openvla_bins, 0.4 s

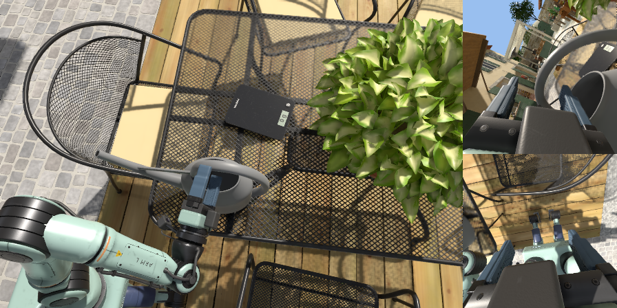R -65 444 474, 1 33 94, -14 93 -33, 94. L -49 52 688, 27 -92 29, 25 36 90, 72. Camera 1696, -1 -33 -94

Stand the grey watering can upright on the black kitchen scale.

128 128 128 128 128 128 255 134 106 135 128 128 128 195
